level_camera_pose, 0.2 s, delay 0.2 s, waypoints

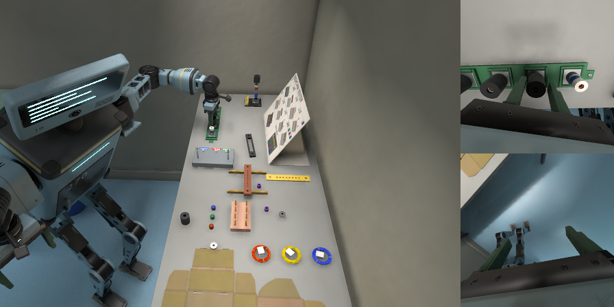R -496 706 409, 0 100 0, -45 0 -89, 110. L -94 934 1358, 0 100 0, -30 0 -95, 44. Base. Camera 983, 0 65 76, 100 0 0
R376676352500600500455500411110 L477734589500600500470500405044 B500500500

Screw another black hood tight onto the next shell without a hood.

L477734589500600500556500417044
